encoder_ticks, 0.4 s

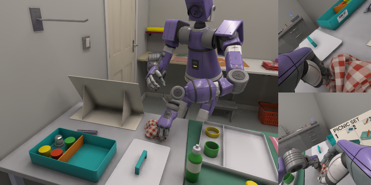R joints 30 12 -22 127 29 -69 59, 446 33 1023, 6 82 -57, 100 -7 0, 30, tips 15 24 124, 21 69 126, 4 69 125, -12 70 122. L joints 72 35 -73 82 26 -63 70, 588 179 836, 0 0 -100, -97 -24 0, 0, tips 13 -38 125, 25 -47 125, 6 -52 126, -10 -41 57. Torso joints 483. Base. Camera 1186 630 1388, -64 -66 -40, -73 69 2
2385,2189,1799,3497,2382,1267,2723,30,15,24,124,21,69,126,4,69,125,-12,70,122,2864,2449,1215,2983,2341,1326,2847,0,13,-38,125,25,-47,125,6,-52,126,-10,-41,57,483,0,0,2048

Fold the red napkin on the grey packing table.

2383,2189,1799,3495,2383,1269,2722,30,15,24,125,21,69,126,4,69,125,-12,71,122,2912,2519,1219,3110,2401,1260,2827,0,17,-58,117,21,-40,122,5,-42,121,-11,-43,56,483,0,0,2048
